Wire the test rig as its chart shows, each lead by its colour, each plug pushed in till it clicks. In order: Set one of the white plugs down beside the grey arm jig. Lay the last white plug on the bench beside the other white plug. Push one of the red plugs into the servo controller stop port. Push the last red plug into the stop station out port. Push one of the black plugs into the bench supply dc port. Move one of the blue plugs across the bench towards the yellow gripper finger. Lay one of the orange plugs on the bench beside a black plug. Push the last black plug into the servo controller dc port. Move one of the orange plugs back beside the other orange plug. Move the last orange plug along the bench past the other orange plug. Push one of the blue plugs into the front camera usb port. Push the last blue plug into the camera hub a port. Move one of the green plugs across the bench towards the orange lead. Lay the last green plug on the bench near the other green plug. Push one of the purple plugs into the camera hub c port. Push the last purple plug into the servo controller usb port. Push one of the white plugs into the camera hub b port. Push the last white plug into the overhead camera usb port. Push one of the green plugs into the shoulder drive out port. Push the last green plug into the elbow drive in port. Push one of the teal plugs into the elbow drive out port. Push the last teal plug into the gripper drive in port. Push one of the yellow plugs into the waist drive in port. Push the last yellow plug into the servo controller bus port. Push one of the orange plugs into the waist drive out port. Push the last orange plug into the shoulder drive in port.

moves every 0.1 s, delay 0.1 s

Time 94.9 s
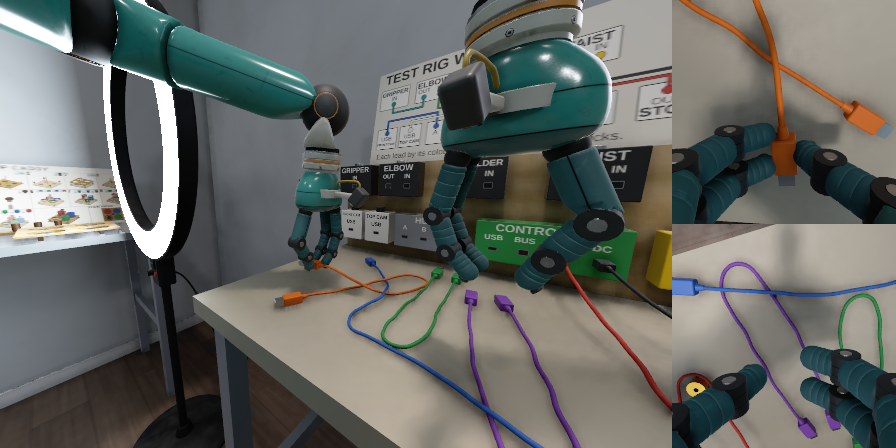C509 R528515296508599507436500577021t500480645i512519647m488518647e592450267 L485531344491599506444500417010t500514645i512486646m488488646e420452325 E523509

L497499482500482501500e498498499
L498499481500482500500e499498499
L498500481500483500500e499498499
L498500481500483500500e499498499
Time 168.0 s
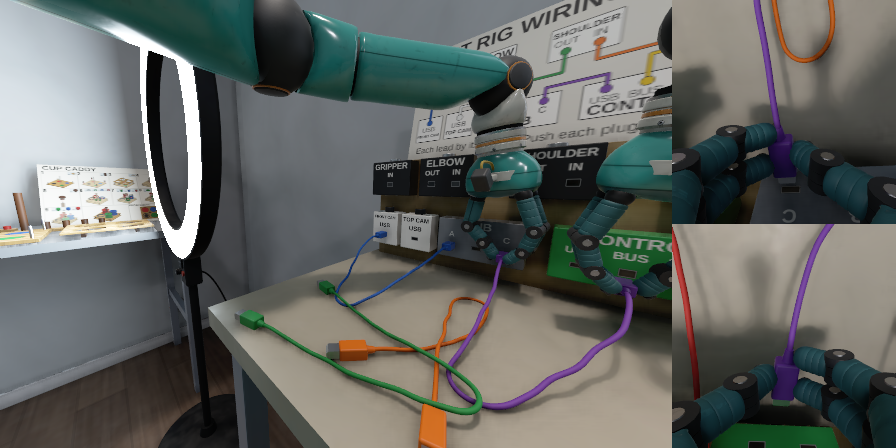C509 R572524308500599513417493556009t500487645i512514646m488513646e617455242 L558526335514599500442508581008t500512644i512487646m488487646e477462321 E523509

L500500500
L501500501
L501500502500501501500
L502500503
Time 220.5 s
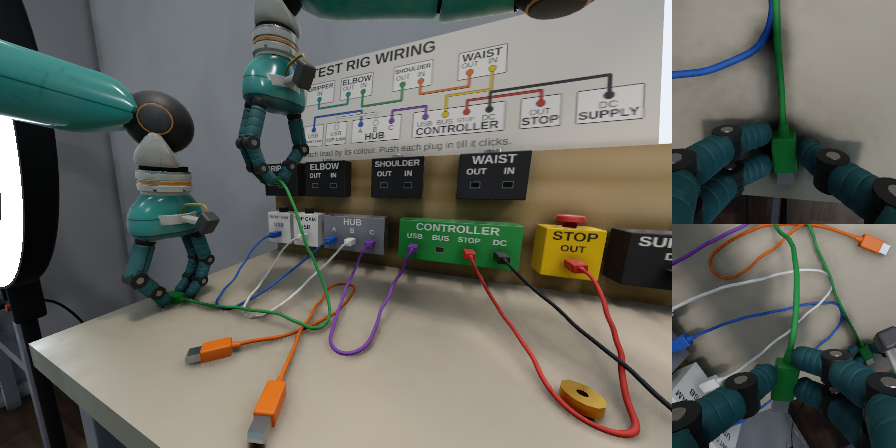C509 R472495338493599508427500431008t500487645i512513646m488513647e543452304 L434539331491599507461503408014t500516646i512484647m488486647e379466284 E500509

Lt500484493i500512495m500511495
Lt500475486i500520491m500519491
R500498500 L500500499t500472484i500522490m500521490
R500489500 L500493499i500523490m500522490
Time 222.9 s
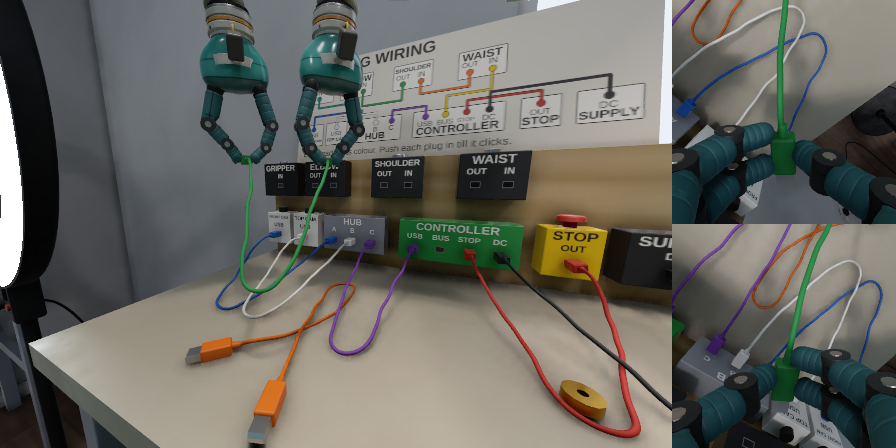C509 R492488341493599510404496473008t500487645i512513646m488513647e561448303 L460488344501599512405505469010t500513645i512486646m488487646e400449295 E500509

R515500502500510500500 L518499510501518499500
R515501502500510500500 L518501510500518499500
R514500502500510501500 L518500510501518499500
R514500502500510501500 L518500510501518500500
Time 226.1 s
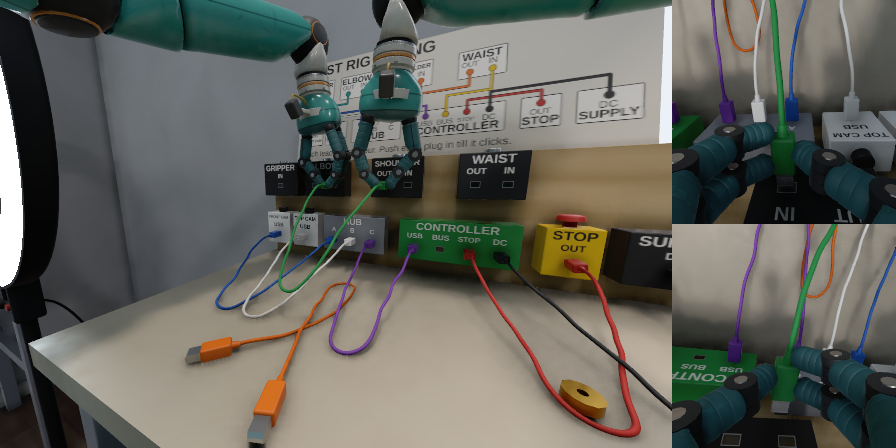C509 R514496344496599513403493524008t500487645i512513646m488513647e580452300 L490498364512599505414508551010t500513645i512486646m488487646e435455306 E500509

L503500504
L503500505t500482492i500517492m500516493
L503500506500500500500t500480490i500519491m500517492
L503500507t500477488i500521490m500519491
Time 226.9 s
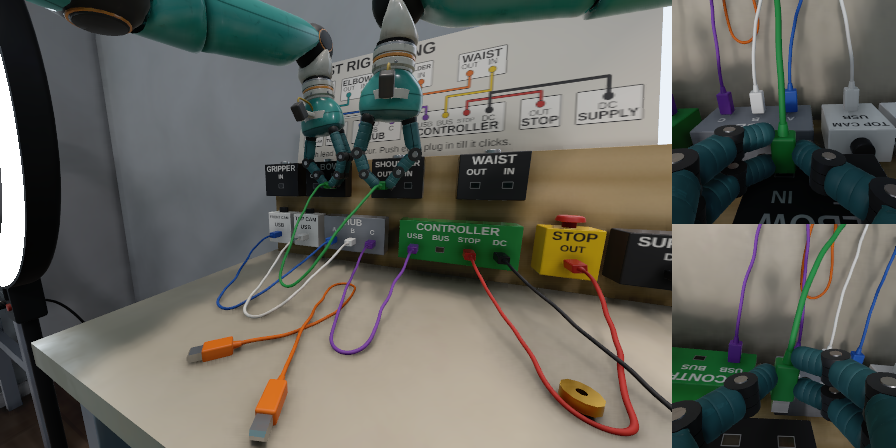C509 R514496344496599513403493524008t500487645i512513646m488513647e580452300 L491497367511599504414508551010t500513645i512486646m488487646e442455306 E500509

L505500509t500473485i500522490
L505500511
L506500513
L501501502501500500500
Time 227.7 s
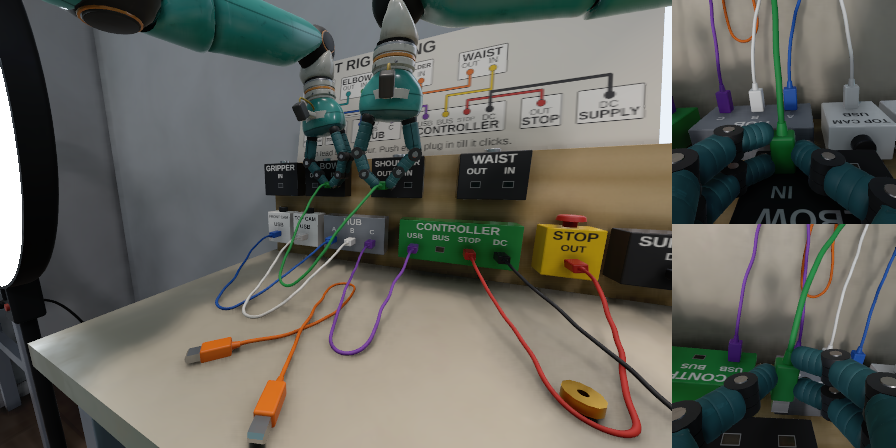C509 R514496344496599513403493524008t500487645i512513646m488513647e580452300 L491498367510599503415508551009t500513645i512485646m488487646e445455305 E500509

hold
hold
hold
hold
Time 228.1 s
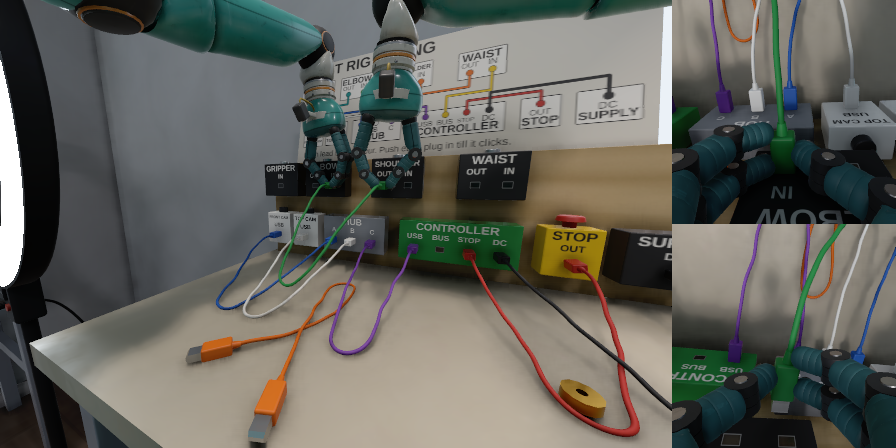C509 R514496344496599513403493524008t500487645i512513646m488513647e580452300 L491498368510599503415508551009t500513645i512485646m488487646e445455305 E500509

L501500503502500499500t500483492i500514494m500513494
L500498502t500497499i500503499m500502499
L498494498t500501500i500499500m500499500
L496489494t500503500i500498500m500498500
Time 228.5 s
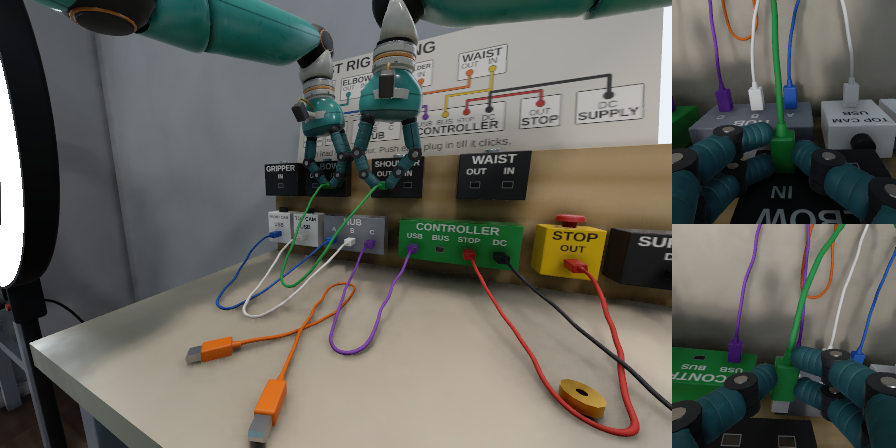C509 R514496344496599513403493524008t500487645i512513646m488513647e580452300 L491497368511599504415507552011t500513645i512485647m488487646e443455305 E500509

R500500504 L493483491t500503500i500497500m500497500
R499500509 L492483491t500503500i500498500m500496500
R499500512 L494489496t500503500
R500500513 L495497500t500502500
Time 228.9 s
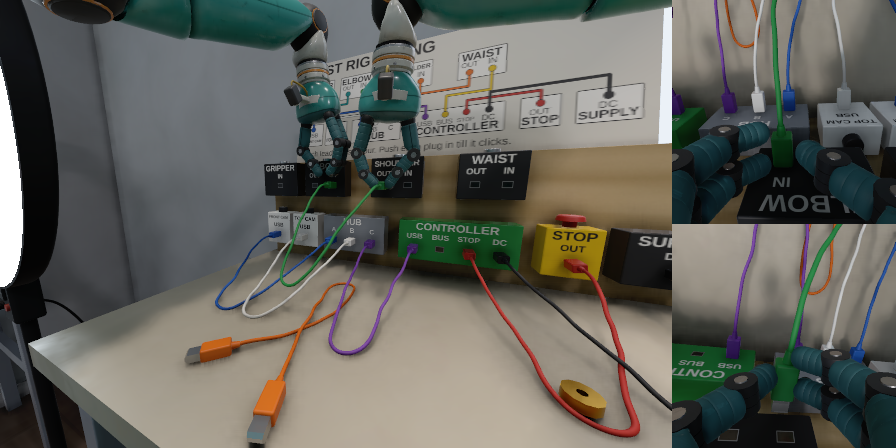C509 R514496346496599513403493524008t500487645i512513646m488513647e578453300 L489491364511599505415507551017t500517645i512482647m488484646e437452305 E500509

R500500509 L498500501
hold
L500500500t500501500
hold
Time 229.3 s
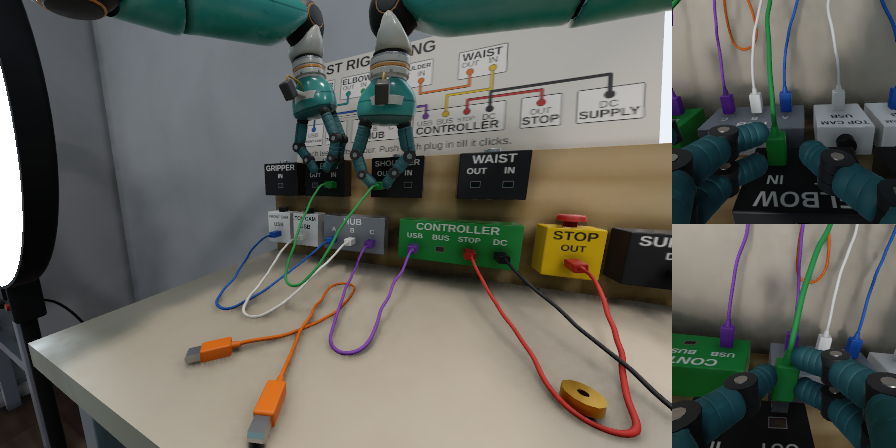C509 R514496350496599513403493524008t500487645i512513646m488513647e576453301 L487490365511599505415507551019t500519645i512482647m488482646e436452305 E500509

hold
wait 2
L499500500
hold
hold
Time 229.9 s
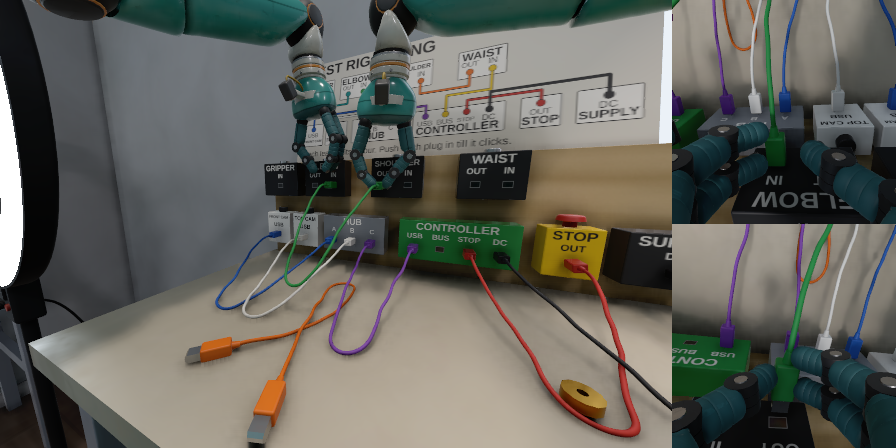C509 R514496350496599513403493524008t500487645i512513646m488513647e576453301 L487490365511599505415507551020t500519645i512482647m488482646e436452305 E500509

hold
R500500501
R501500503499499500500
R502500504499498500500
R502500504499498500500
R502500504
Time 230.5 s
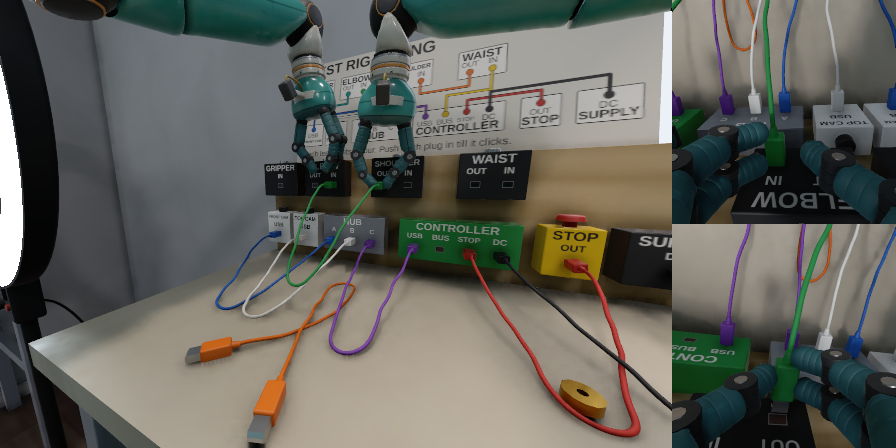C509 R514496351496599512403493522008t500487645i512513646m488513647e576453301 L487490365511599505415507551020t500519645i512482647m488482646e436452305 E500509

R502500505
R502500505
R502500505
R502500505
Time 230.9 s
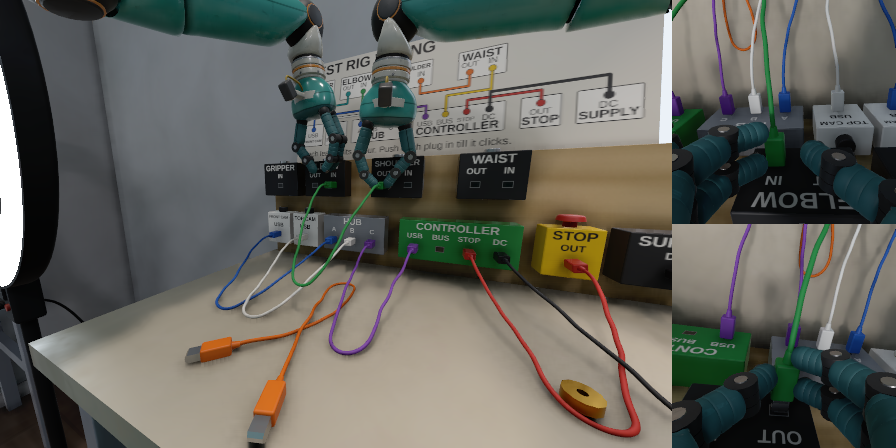C509 R515496353495599512403493522008t500487645i512513646m488513647e575453301 L487490365511599505415507551020t500519645i512482647m488482646e436452305 E500509

R502500505
R503500506t500519491i500485494m500484493
R504500507t500521489i500483492m500482492
R504500507t500523487i500481491m500480491
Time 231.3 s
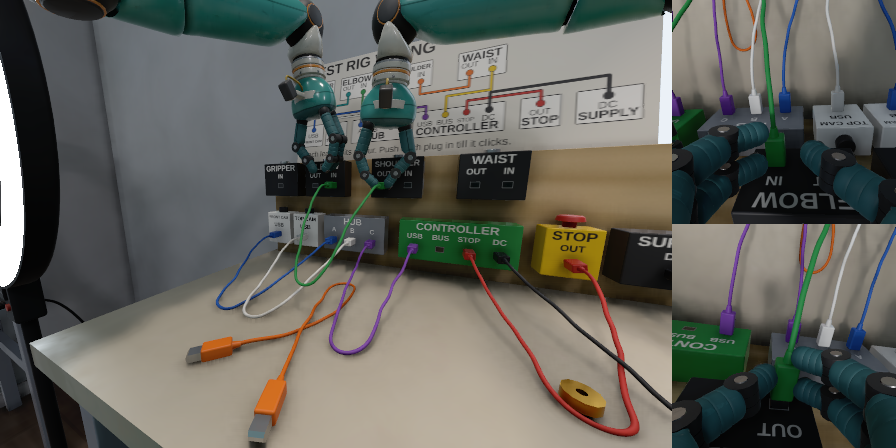C509 R516496354495599511403493521008t500487645i512513646m488513647e575453302 L487490365511599505415507551020t500519645i512482647m488482646e436452305 E500509

R504500509
R505501510
R505501511t500524487i500480491m500479490
R505501510
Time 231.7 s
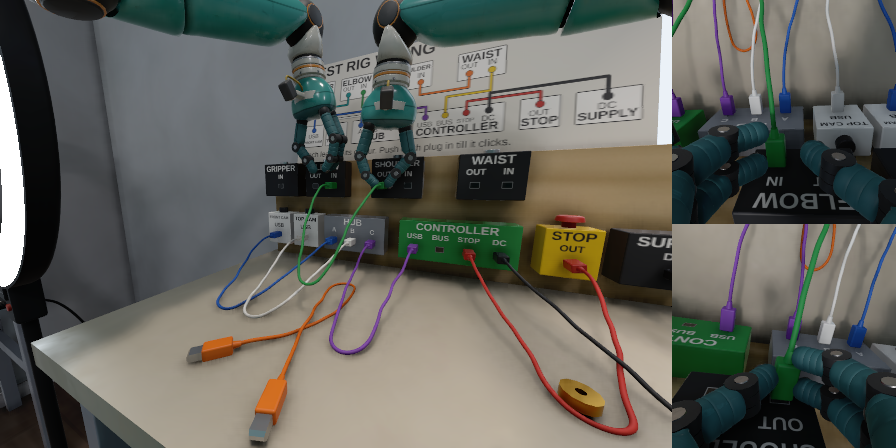C509 R516496356495599511403493521008t500488645i512513646m488513647e574454302 L487490365511599505415507551020t500519645i512482647m488482646e436452305 E500509

R505500511i500479491
R506501514501501499500
R507501515
R501501502501501500500
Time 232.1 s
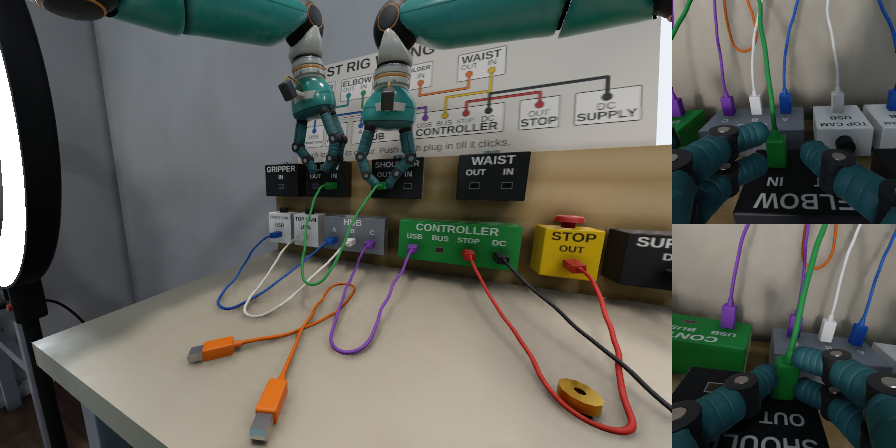C509 R516496357496599510402494520008t500488645i512513646m488513647e573454303 L487490365511599505415507551020t500519645i512482647m488482646e436452306 E500509

hold
hold
hold
hold
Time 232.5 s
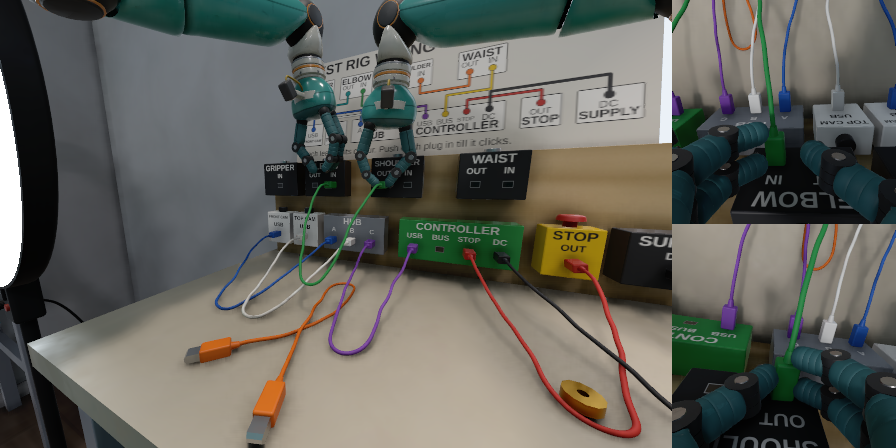C509 R516496356495599509402494520008t500488645i512513646m488513647e573454302 L487490365511599505415507551020t500519645i512482647m488482646e436452305 E500509

hold
hold
hold
hold
R501500503502501500500t500523488i500481492m500480491
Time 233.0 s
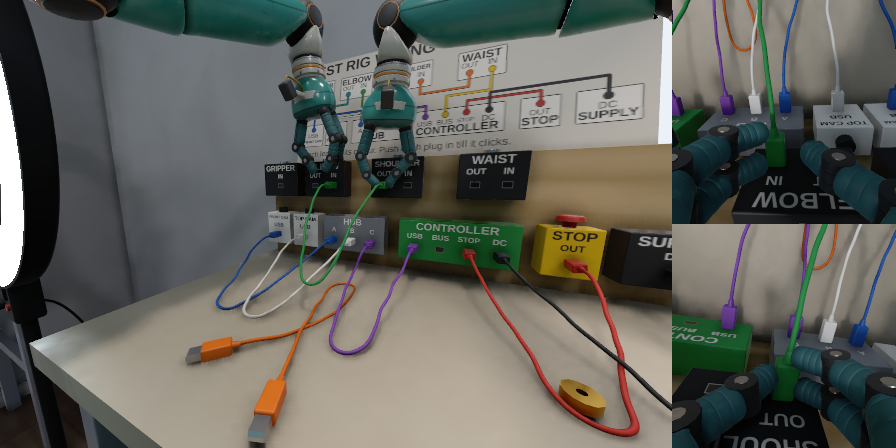C509 R516496356496599510402494521008t500488645i512513646m488513647e574454302 L487490365511599505415507551020t500519645i512482647m488482646e436452305 E500509

R500499501t500514493i500488495m500487494
R497492496t500501498i500499498m500499498
R497485488t500493501i500505500m500505500 L501500499
R507480479t500493501i500507501m500506500 L509500487
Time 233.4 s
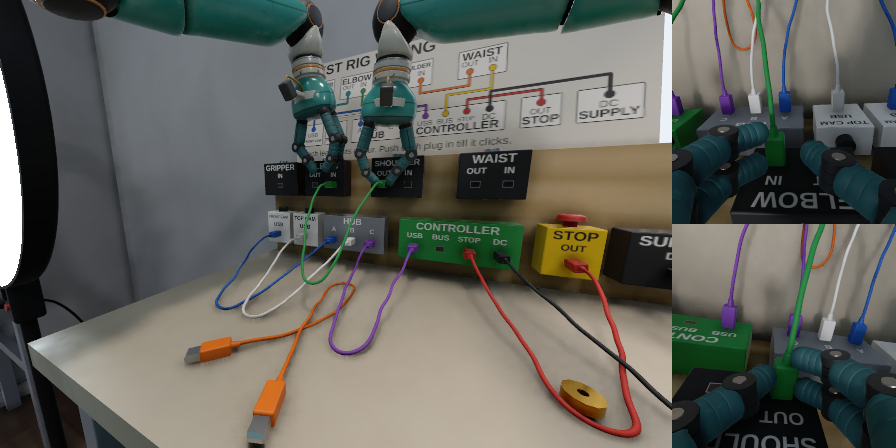C509 R516494354496599511403493521009t500487645i512512645m488513646e574453302 L487491365511599504415507551020t500519645i512482647m488482646e436452305 E500509

R523483475500500499500 L518500475501499501500
R535491474500501499500i500503500m500503500 L526500467
R541498475t500499500i500501500m500501500e540497481 L530500462500499501500
R541501475499501499500e540496477 L532501460
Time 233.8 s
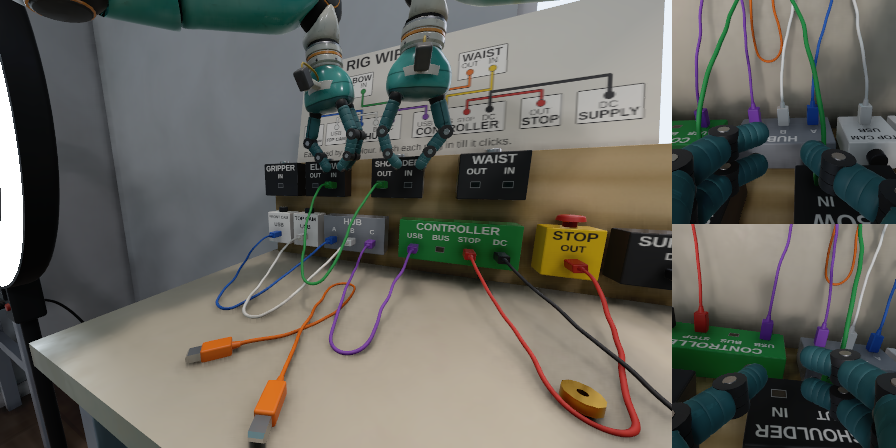C509 R527489344497599513403494522021t500480646i512518647m488519647e585450297 L496490353510599506414506551020t500519645i512482647m488482646e433452305 E500509

R538501475e536499477 L532501460500499500500
R536502476500501499500e534502476 L532502461500499501500
R534504478e531501475 L533503462500499501500
R532512479499500499500e528502475 L533511463500499501500
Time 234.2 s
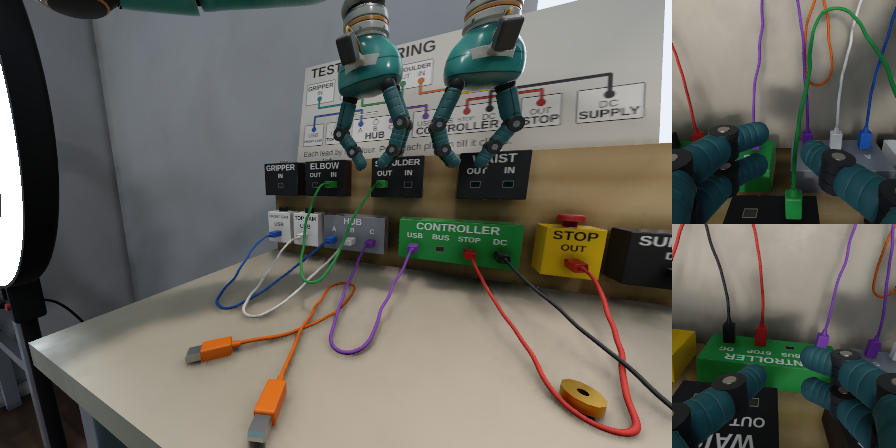C509 R544489333498599513403495523021t500480646i512519647m488519646e602450286 L510491336509599507413504549020t500519645i512482647m488482646e437451305 E500509

R529518480499500499500 L532517466
R526525481499501499500 L531523468500499500500
R524529481500501499500 L531526469e523508499
R523532482 L530529471500500501500e524509498
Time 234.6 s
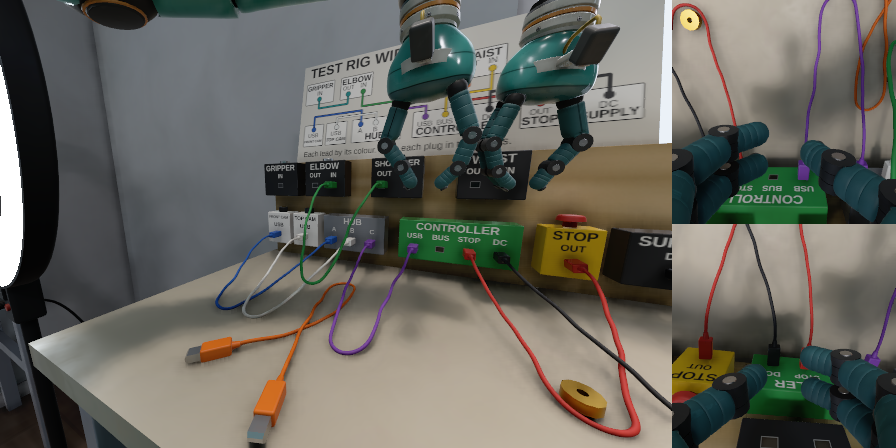C509 R556498324500599513403497524021t500480646i512519647m488519646e614452275 L524499320508599508412503548020t500519645i512482647m488482646e446454305 E500509

R520532484 L527529474501500501500e524510497
R515527487 L520525481
R510519491500500499500 L514518487
R504512496 L506512494
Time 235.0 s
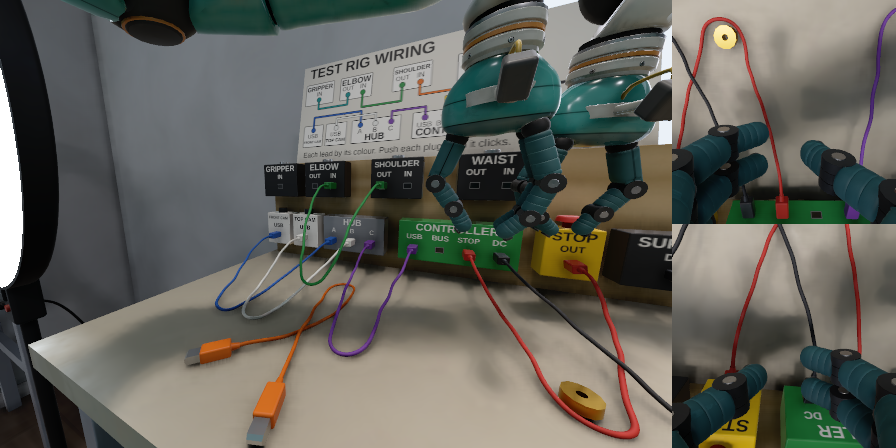C509 R564511318500599513403497524021t500480646i512519647m488519646e622454265 L535511310507599509412502548020t500519645i512482647m488482646e455458303 E500509

R501503500
R500500500
L500499500500499500500
hold
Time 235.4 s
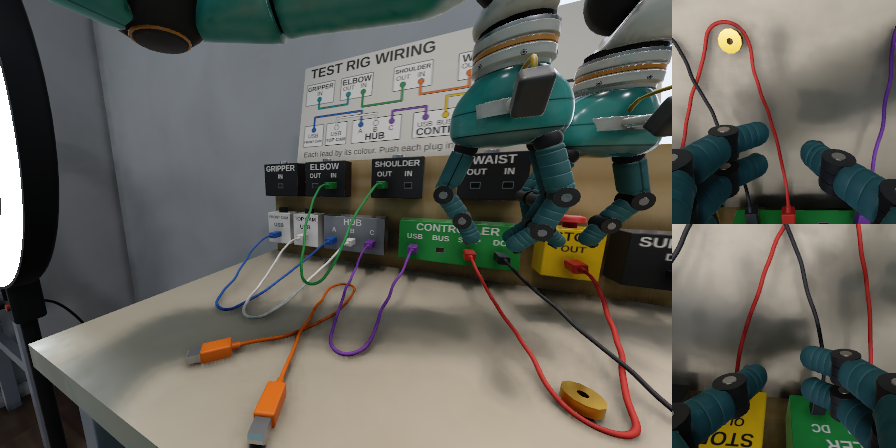C509 R564513317501599513403498524021t500480646i512519647m488519646e622455264 L536513309507599509412502548020t500519645i512482647m488482646e457459303 E500509

L500500500500500500500
B500500499
L500500500 B501500491
B504500477
B508499462
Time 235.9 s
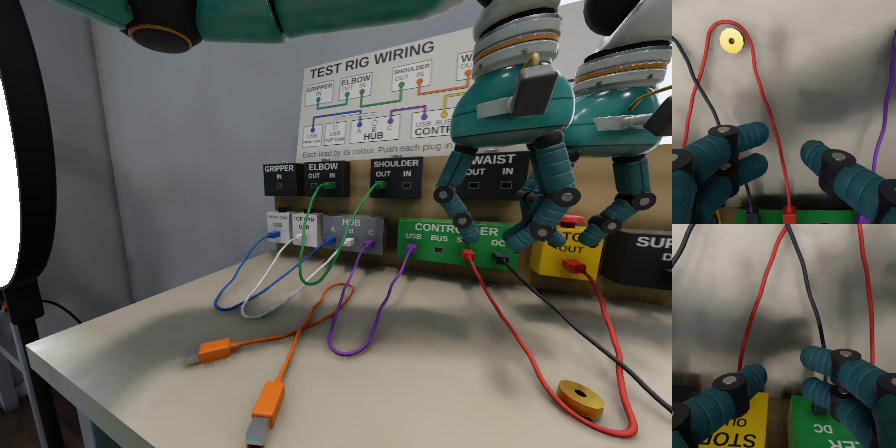C509 R564513317501599513403498524021t500480646i512519647m488519646e623455264 L536513309507599509412502547020t500519645i512482647m488482646e457459303 E500509

B510499448
B512499439
B512498434
B512498433
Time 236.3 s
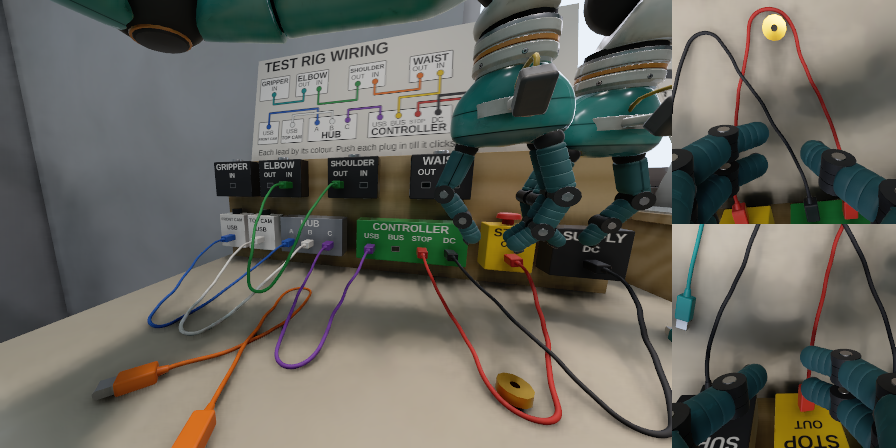C509 R564513317501599513403498525021t500480646i512519647m488519646e622455264 L536513309507599509412502547020t500519645i512482647m488482646e457459303 E500509

B512498435
B511499443
B509499455
B506499469
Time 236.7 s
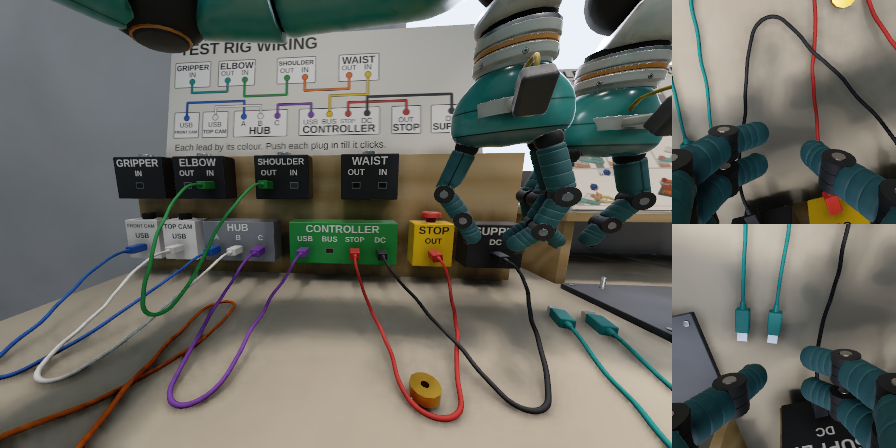C509 R564513317501599513403498524021t500480646i512519647m488519646e622455264 L536513309507599509412502547020t500519645i512482647m488482646e457459303 E500509

B502500485
hold
hold
hold
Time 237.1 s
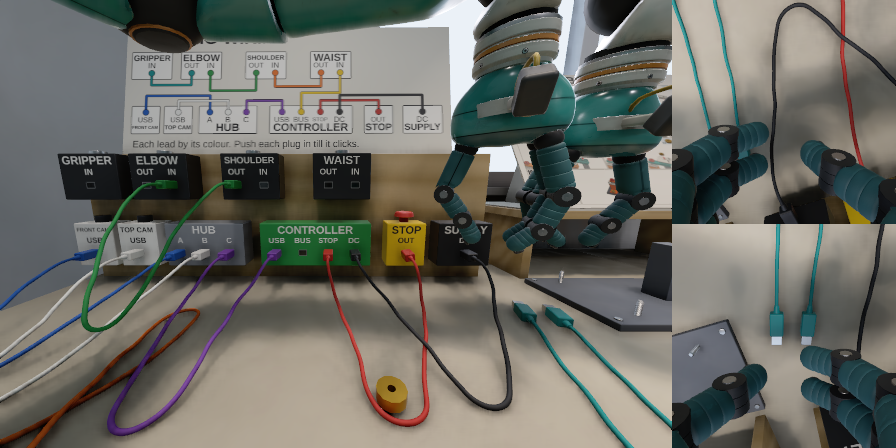C509 R564513317501599513403498524021t500480646i512519647m488519646e622455264 L536513309507599509412502547020t500519645i512482647m488482646e457459303 E500509

hold
hold
hold
R502503499500498500500 L501505500
